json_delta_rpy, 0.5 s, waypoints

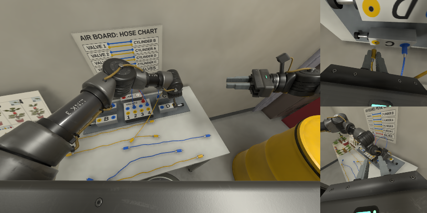R 479 -282 345, 33 90 -28, 94 -34 -1, 28. L 681 -70 94, 71 -1 -71, 1 100 0, 14. Base. Head 0 53. Camera 125 0 649, 61 0 -80, 0 -100 0

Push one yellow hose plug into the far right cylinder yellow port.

{"right": {"position": {"x": 0.0, "y": 0.1, "z": 0.2}}, "left": {"position": {"x": 1.1, "y": 0.7, "z": -6.4}, "rotation": {"roll": -0.1, "pitch": 0.0, "yaw": 0.0}, "grip": 0.00}}
